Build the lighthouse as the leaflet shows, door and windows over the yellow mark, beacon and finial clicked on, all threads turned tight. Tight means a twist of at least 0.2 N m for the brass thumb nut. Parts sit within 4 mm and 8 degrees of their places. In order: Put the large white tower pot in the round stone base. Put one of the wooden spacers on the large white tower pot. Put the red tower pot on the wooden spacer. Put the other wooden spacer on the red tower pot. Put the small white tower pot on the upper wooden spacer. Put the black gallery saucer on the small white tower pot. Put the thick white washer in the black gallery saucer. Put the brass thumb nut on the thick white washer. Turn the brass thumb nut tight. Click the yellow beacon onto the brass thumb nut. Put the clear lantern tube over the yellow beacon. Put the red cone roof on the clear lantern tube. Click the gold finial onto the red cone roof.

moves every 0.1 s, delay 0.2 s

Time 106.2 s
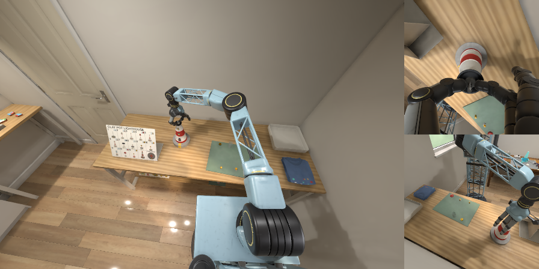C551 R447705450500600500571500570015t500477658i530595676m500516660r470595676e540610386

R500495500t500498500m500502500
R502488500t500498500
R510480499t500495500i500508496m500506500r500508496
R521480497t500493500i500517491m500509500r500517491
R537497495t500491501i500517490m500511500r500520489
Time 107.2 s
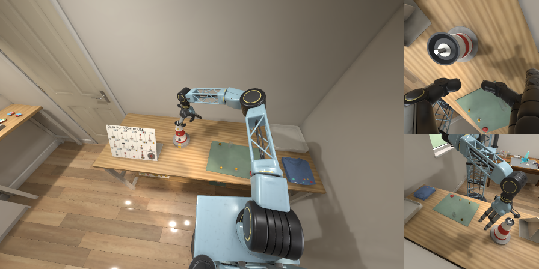C551 R473708446500600500571500570040t500467658i530621661m500530660r470622659e566605385

R555530493r500504496
R555530492499501500500r500503497
R555530491r500504497
R554530492
R554530492r500502498
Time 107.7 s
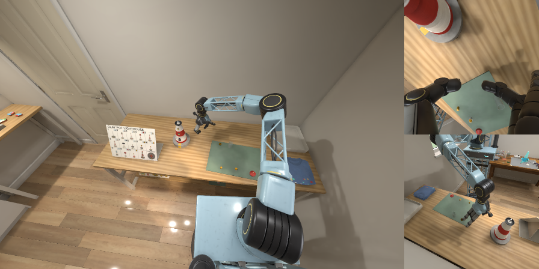C551 R503724443500600500572500570040t500467658i530624657m500531660r470623659e590609380

R554530492e539515485
R553530492500501500500e536515485
R550529493
R540527494
R529526495
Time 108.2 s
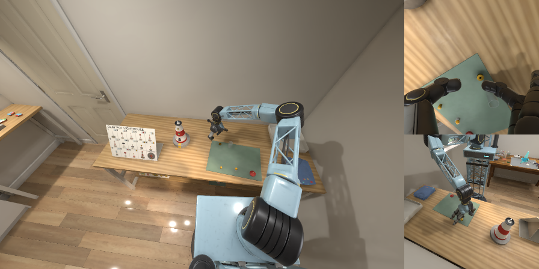C551 R532740439500600500572501569040t500467658i530624657m500531660r470625657e609616373

R516521498
R507516499
R502509500
R500505500
R500502500
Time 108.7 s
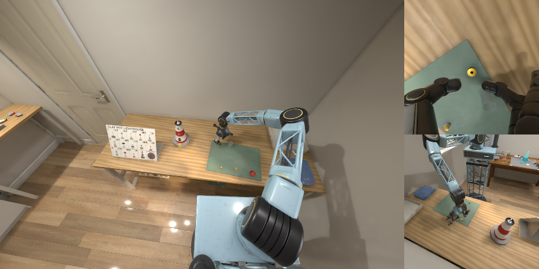C551 R540751438500600499572501569040t500467658i530624657m500531660r470625657e614621371

hold
hold
R500508500
R500518501
R499526501
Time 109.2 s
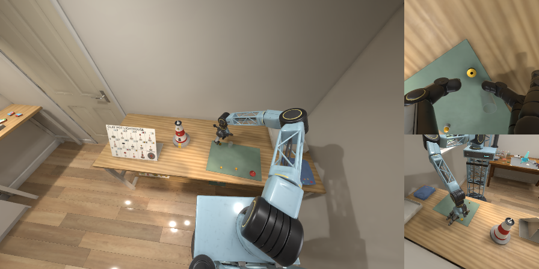C551 R540752438500600500572500569040t500467658i530624657m500531660r470625657e613622371

R499528501
R500524499
R501516500
R500509500
R500504500
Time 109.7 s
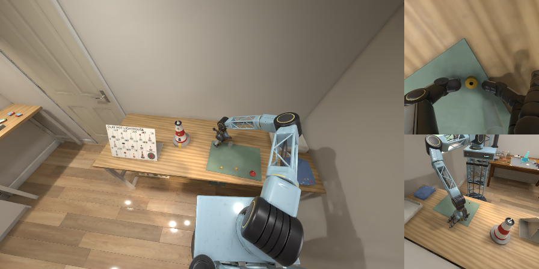C551 R540765438500600499572501569040t500467658i530624657m500531660r470625657e610631372

hold
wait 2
Rt500504500m500496500
Rt500506500m500495500
R500500500m500495500
Rt500504500m500495500
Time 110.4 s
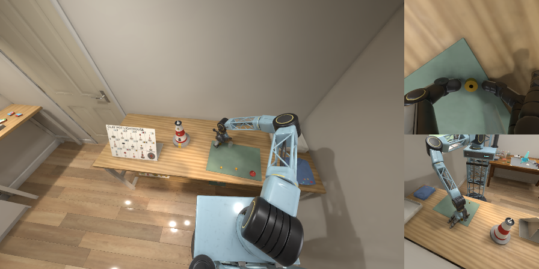C551 R540766438500600499572500569039t500468658i530624657m500530660r470625657e610631372

Rm500495500
Rt500503500m500495500
Rt500503499m500495500
Rt500504499m500498500
Rt500500499m500498499
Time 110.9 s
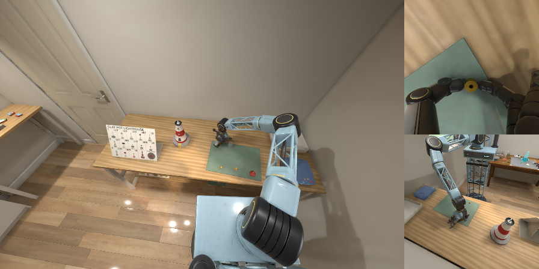C551 R540766438500600499572500569024t500474659i530624657m500522660r470625657e610631372

Rt500501498i500496503m500495497r500496504
Rt500503498i500493506m500492496r500493506
Ri500492506r500493506
Rt500505498i500492506m500492497r500492506
Ri500492506r500492506
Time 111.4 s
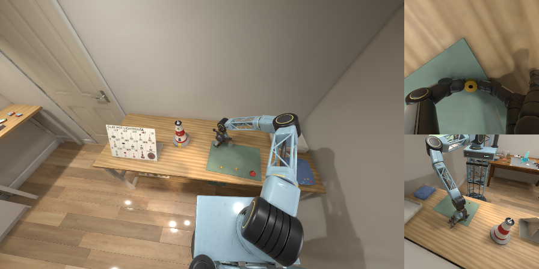C551 R540766438500600499572500569022t500474658i530619661m500520660r470620661e610631372

Ri500492505r500492506
Ri500492505r500492505
Ri500492505r500492505
R500498500i500492505r500493504
R499490500i500492505r500493504
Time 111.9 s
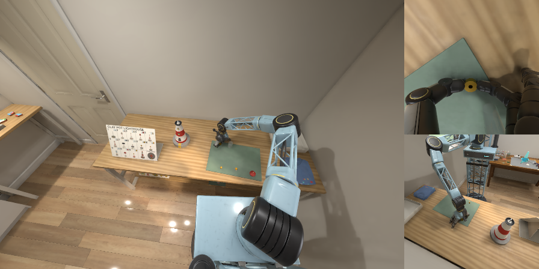C551 R540766438500600499572500569021t500475658i530607670m500519660r470608670e610631372

R496480500i500492504e504489498
R487469502r500495502e499483501
R475462503500499500500e492478504
R463458505i500498501r500497501
R456458505r500496501
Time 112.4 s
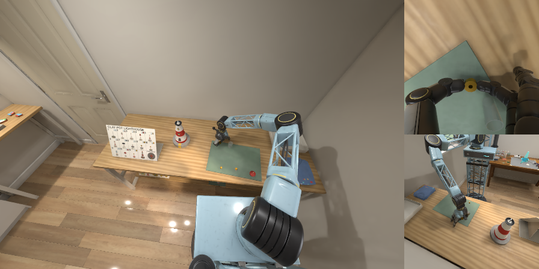C551 R536756439500600500572500569021t500475657i530596676m500519660r470599675e609624373

R453460505
R451462506
R449462506
R448464506
R448464506
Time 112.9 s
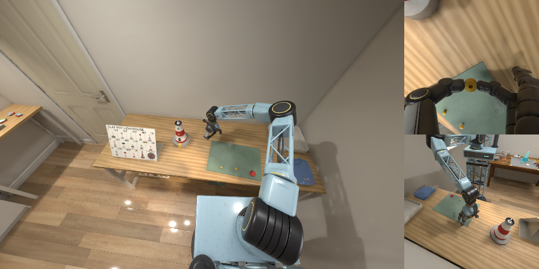C551 R512734441500600500572500569021t500475657i530595676m500519660r470594676e594613379

R449465506
R449464506
R448464506
R448465506
R449466506500499500500
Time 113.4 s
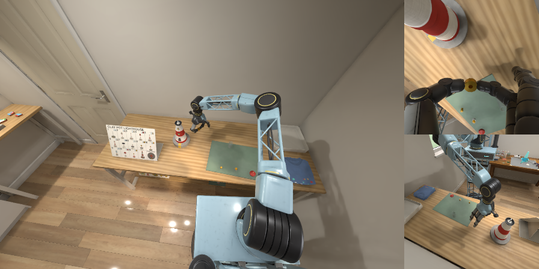C551 R484715444500600500572500569021t500475657i530595676m500519660r470594676e573606384

R450467506
R453470506
R460476505
R469482503
R479491502
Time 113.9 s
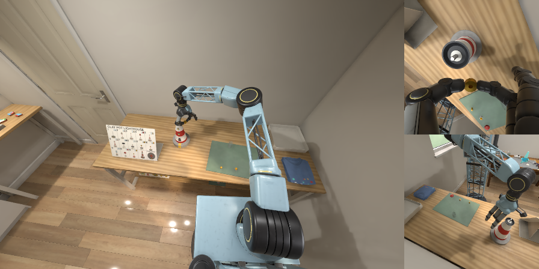C551 R457697447500600499571500570021t500475657i530595676m500519660r470594676e550602385

R487498501
R494503501
R498504500
hold
hold
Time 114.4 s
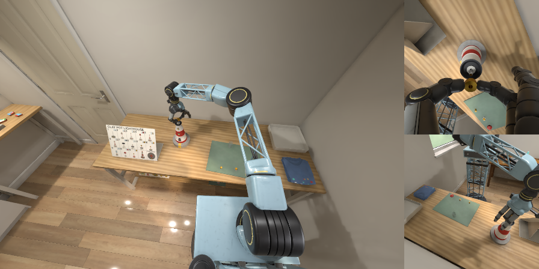C551 R449695447500600499571500570021t500475657i530595676m500519660r470594676e544603385

R501500500
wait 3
R499500500
R498500502
R497500503
R497501503
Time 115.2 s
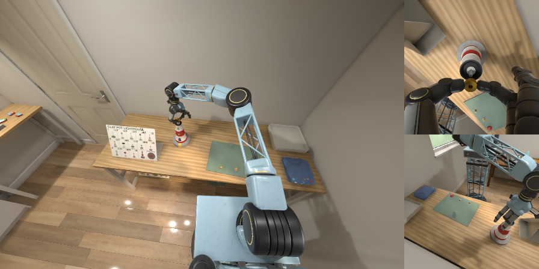C551 R448695448500600500571500570021t500475657i530595676m500519660r470594676e543603385

R498501503
R498501503
R497501503
R498502501
R500502500
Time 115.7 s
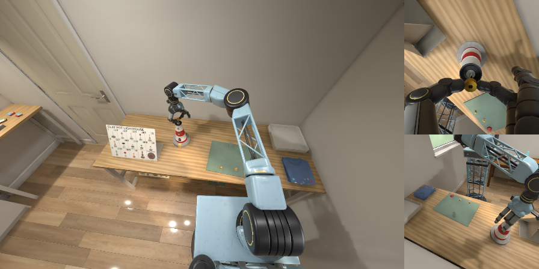C551 R447696449500600499571500570021t500475657i530595676m500519660r470594676e541604385

R501502500
R500501500
R500502500
R500503500
R500504500
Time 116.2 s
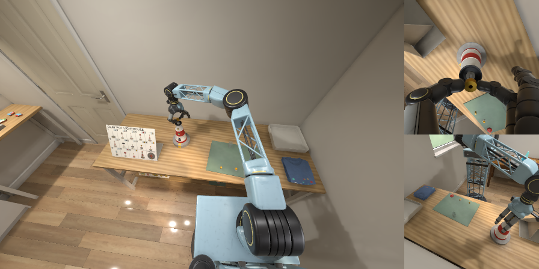C551 R447697450500600500571500570021t500475657i530595676m500519660r470594676e541605385

R500504499
R500505499t500504499m500492496
R501505500
R500505500
R500505500
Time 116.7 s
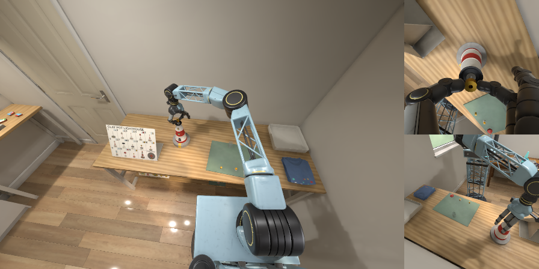C551 R447700449500600500571500570021t500475658i530595676m500519660r470594676e540607385

R500505500
R501505500
R500505500
R500505500
R500505500
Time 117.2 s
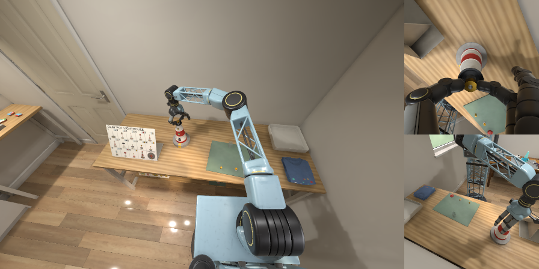C551 R447703450500600500571500570021t500474658i530595676m500519660r470594676e540608386

R500500500
R500499500
hold
hold
hold
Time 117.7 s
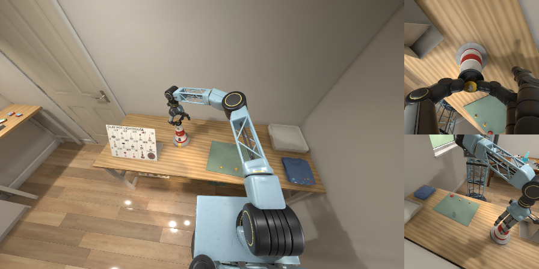C551 R446703450500600500571500570021t500474658i530595676m500519659r470594676e540609386

hold
R501500500500502500500
R501500500500512500500
R501500499500523500500t500505498m500492496
R501500499500532500500e497488498
R501500500500538499500
R501500500500541499500
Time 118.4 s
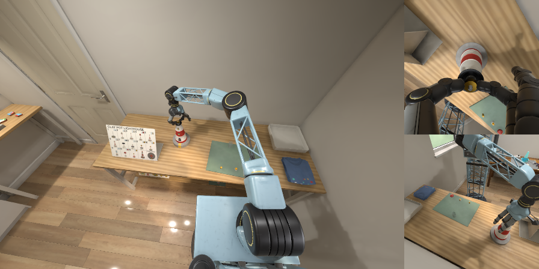C551 R447703449500600500586501551021t500474658i530595676m500519659r470594676e540606385

R501500500500541500500
R501500499500542500500
R501500499500542499500
R501500500500542499500
R501500500500542500500
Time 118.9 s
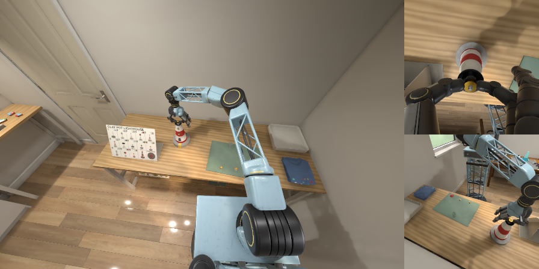C551 R447703449500600500597500476021t500474658i530595676m500519659r470594676e538601384

R501500499500542500500
R501500500500542500500
R500499500500542499500
R501500500500542499500
R500500500500542500500
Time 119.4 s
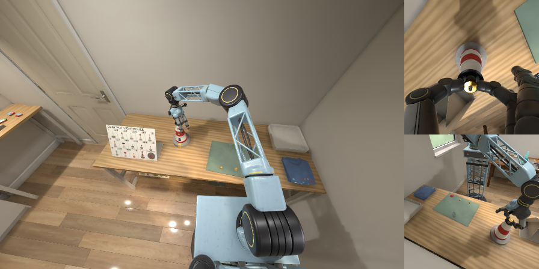C551 R447703449500600500558500418021t500475658i530595676m500519659r470594676e536598383

R500499500500542500500
R501499500499542500500
R501500500499542500500
R501500500500542499500
R500499500500542499500
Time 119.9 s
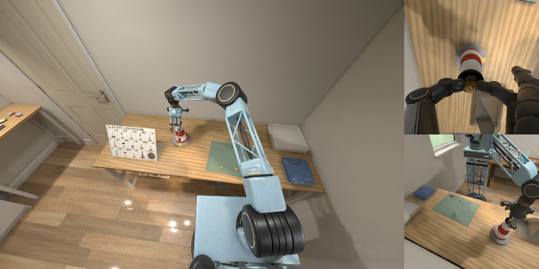C551 R447703449500600500474499403021t500475657i530595676m500519659r470594676e532593381

R500499500500542500500
R501500501500538500500
R501499501500532500500
R501499500500520500500
R501499500500508500500
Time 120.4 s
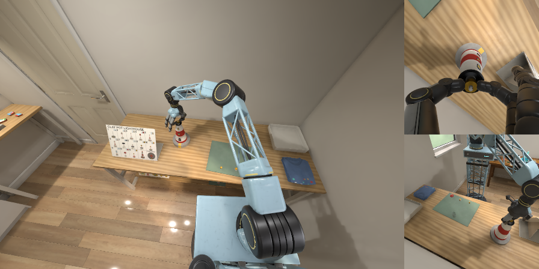C551 R446703449500600500415500448021t500475657i530595676m500520659r470594676e527589380

hold
hold
Rt500503499m500494498
R501500500t500501500m500498500
R501500500500499500500t500499500m500501500
R501500500500497500500
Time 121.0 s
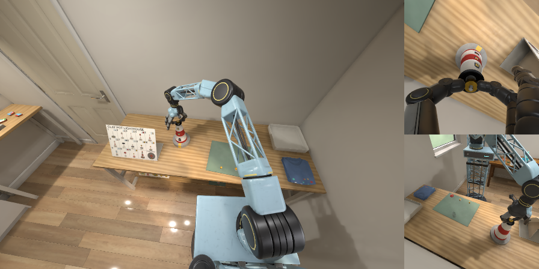C551 R446703449500600500409500459022t500475658i530595676m500520660r470594676e527588379

R501500500500488500500t500499499m500500499
R501500499500476501500t500498500m500500499
R501500499500466501500t500496500i500504498m500504500r500504498
R501499500500460500500t500495500m500505500
R500500500500458500500t500497500i500505498r500505498
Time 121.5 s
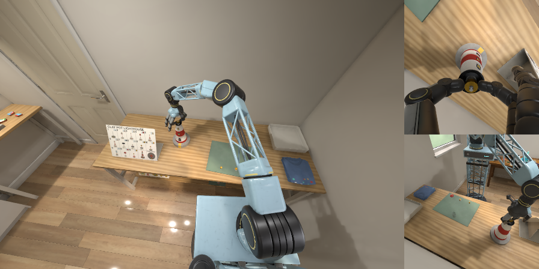C551 R447703449500600500422500437026t500473657i530595676m500523660r470594676e529589380

R500500500500458501500t500499500i500515492r500515492
R500500500500458501500i500516490r500519489
R500499500500458500500i500518487
R500500500500458500500r500512492
R501500500500458501500i500509493r500509493
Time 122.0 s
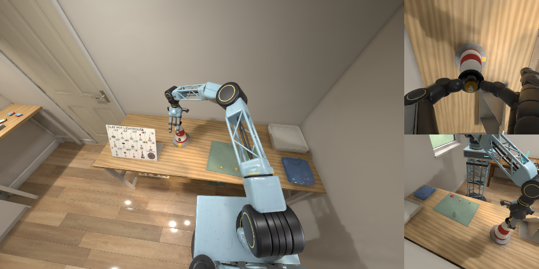C551 R446703449500600499498499400034t500470657i530614665m500527660r470614665e533595382

R501500500501458501500i500505496r500506495
R500500500501457501500i500503497r500503497
R499500500500457500500r500505496
R500500500500458500500
R501500500500459500500r500503497
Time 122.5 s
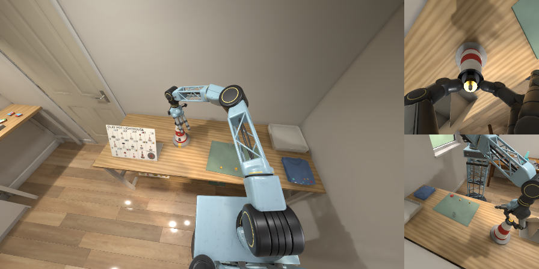C551 R447703449500600500571500430034t500470657i530624658m500527660r470622659e537600384

R501500500500459501500
R500500500500459501500
R499500500500460500500
R499500500500460500500
R500500500500460501500
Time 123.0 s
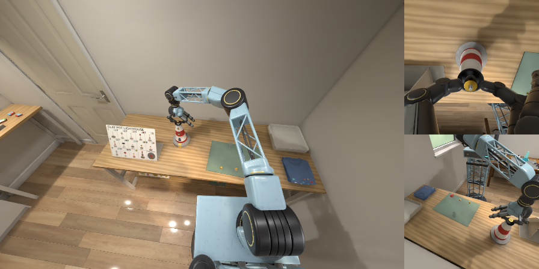C551 R446703449500600500600500500034t500470657i530624657m500527660r470625656e539604385

R501500501500460501500
R500499500500459501500
R499500500500459500500
R500500500500460500500
R500500499500460501500
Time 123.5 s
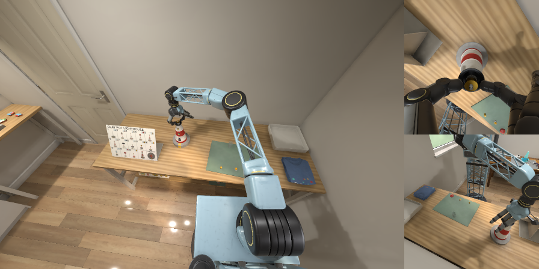C551 R446703449500600499571500570034t500470657i530624657m500527660r470625656e540608386

R500499499500459501500
R500499500501459500500
R500500500501460500500
R500500499500460500500
R500500499499460500500e504516501
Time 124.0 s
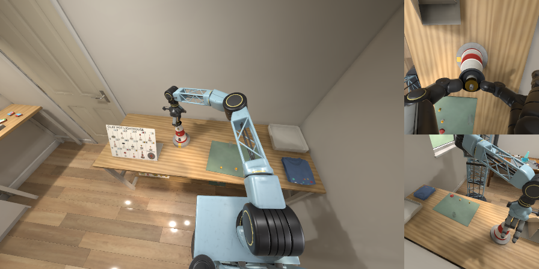C551 R446703449500600500502500600034t500470657i530624657m500527660r470625656e542611386

R500500500500464501500
R500501500500470501500
R500499500500482500500
hold
hold
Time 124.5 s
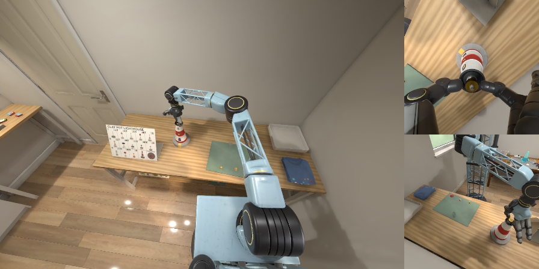C551 R446703449500600500446500584034t500470657i530624657m500527660r470625656e543616387

hold
R501499500500500500500
hold
Rt500503500m500497500
R501500500t500505500m500496500
R501500500500501500500t500505501m500496501
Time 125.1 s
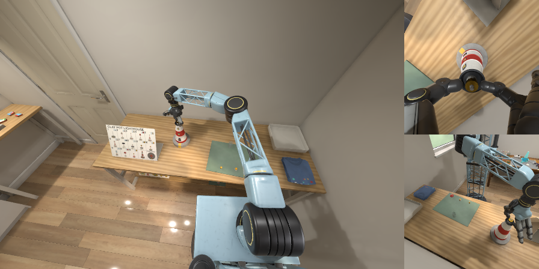C551 R446703449500600500445500584033t500470657i530624657m500527660r470625656e543616387

Rm500496501
R500500500t500503500m500499500
Rt500503500
R500500500500505500500t500499499m500497499r500499501
R500500500500516500500t500501498i500496503m500493497r500496504
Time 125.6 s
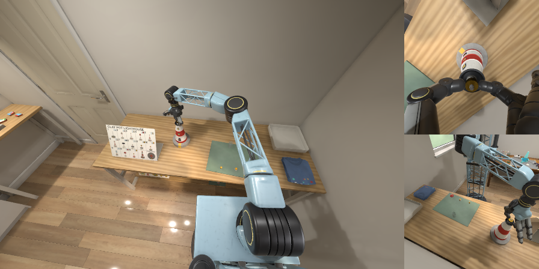C551 R446703449500600499446500584024t500476658i530624657m500523660r470625656e543616387

R500500500500527500500t500503498i500493506m500490496r500493506
R501500500500535500500t500504498i500492506r500493506
R501499499500539499500t500505498i500492506m500491497r500492506
R501499499500540499500i500492506r500492506
R501500499500540500500i500492505r500492506
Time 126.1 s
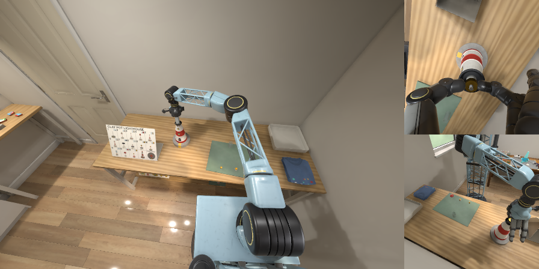C551 R446703449500600500495500600022t500476657i530616663m500521660r470617663e542614386

R501500499500540500500i500492505r500492505
R501499499500540500500i500492505r500492505
R500499499500540500500i500493504r500493504
R501500499500541500500i500493504r500492504
R501500499500541499500i500493504
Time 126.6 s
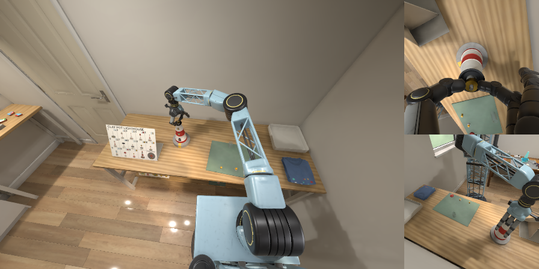C551 R446703449500600500565500576021t500476657i530604671m500521660r470605671e542611386

R501500499500541499500i500494503r500494503
R501500499500542500500i500495503r500494502
R501499499500542500500
R501500499500541500500
R500500499500541500500
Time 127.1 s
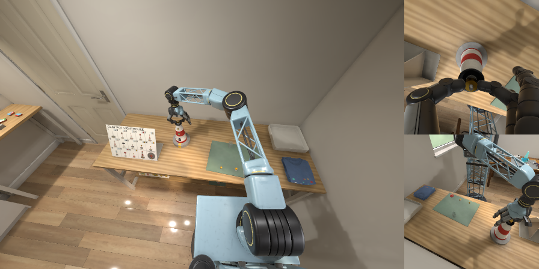C551 R446703449500600500600500507021t500476657i530596676m500520660r470595676e540608385

R500499499500542499500
R500500499500542499500
R500500499500542500500
R501499499500542500500
R500500499500541499500
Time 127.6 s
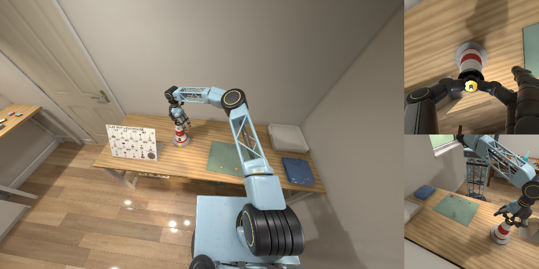C551 R447703449500600500575500434021t500476657i530595676m500520660r470594676e539604385

R500500499500541499500
R500499499500542500500
R501500499500542500500
R500500499500541499500
R500499499500541499500
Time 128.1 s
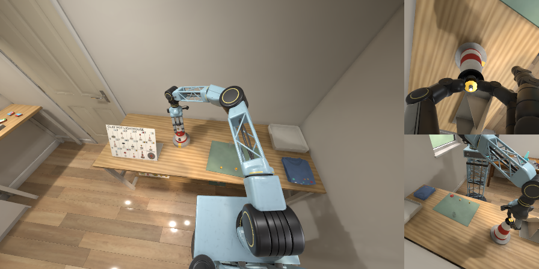C551 R446703449500600500506500400021t500475657i530595676m500520660r470594676e536599384

R500499499500542500500
R500500499500542500500
R500500499500542500500
R500499499500542499500
R501499499500541499500
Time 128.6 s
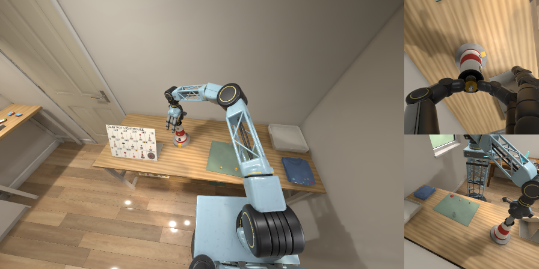C551 R446703449500600500433499426021t500475657i530595676m500520660r470594676e533595382

R501500500500541500500
R501499500500543500500
R501499499500543500500
R500500499500539500500
R501499499500533500500
